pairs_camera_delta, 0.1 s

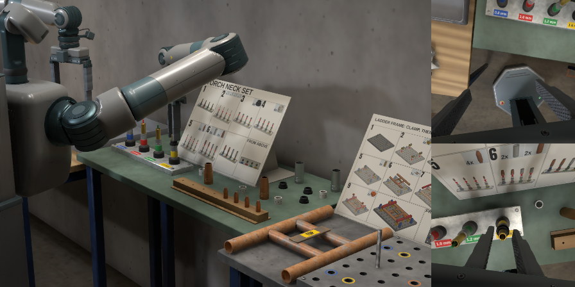R -136 -27 2315, 1 96 29, 38 26 -89, 36. L -468 -151 2307, 0 96 29, 83 15 -53, 128. Base. Camera 757, -1 -96 -29

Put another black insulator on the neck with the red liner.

R: position x=+4 y=-50 z=-18 rotation rx=-0.1 ry=+0.5 rz=+0.2 | L: position x=+0 y=+0 z=+0 | base forward=+0 left=+0 turn_left=+0.0
